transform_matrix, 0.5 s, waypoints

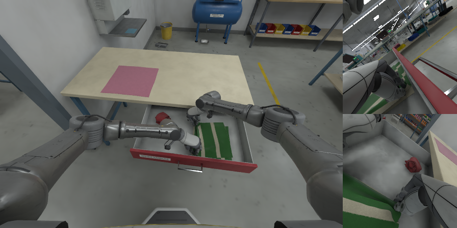R 676 -152 726, -5 -21 -98, 23 95 -22, 0, tips 17 41 135, 25 55 136, 6 55 136, -11 52 132. L 477 -130 727, -5 -21 -98, 21 95 -22, 0, tips 17 -43 135, 26 -56 136, 6 -55 136, -11 -52 132. Base. Head 0 50. Camera 133 -1 1482, 64 0 -77, 0 -100 0
right matrix: -0.972 0.228 -0.050 0.676 0.233 0.949 -0.212 -0.152 -0.001 -0.218 -0.976 0.726; gripper: 0.000; thumb: 0.017 0.041 0.135; index: 0.025 0.055 0.136; middle: 0.006 0.055 0.136; ring: -0.011 0.052 0.132
left matrix: -0.977 0.206 -0.047 0.477 0.211 0.954 -0.213 -0.130 0.001 -0.218 -0.976 0.727; gripper: 0.000; thumb: 0.017 -0.043 0.135; index: 0.026 -0.056 0.136; middle: 0.006 -0.055 0.136; ring: -0.011 -0.052 0.132
base: 0.000 0.000 0.000
head: -0.001 0.877

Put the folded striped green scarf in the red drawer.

right matrix: -0.972 0.228 -0.049 0.676 0.233 0.949 -0.212 -0.152 -0.002 -0.218 -0.976 0.726; gripper: 0.025; thumb: 0.015 0.026 0.134; index: 0.025 0.071 0.135; middle: 0.007 0.070 0.134; ring: -0.011 0.075 0.133
left matrix: -0.977 0.206 -0.048 0.477 0.211 0.954 -0.213 -0.130 0.002 -0.218 -0.976 0.727; gripper: 0.027; thumb: 0.014 -0.026 0.134; index: 0.025 -0.076 0.136; middle: 0.007 -0.071 0.136; ring: -0.011 -0.076 0.132
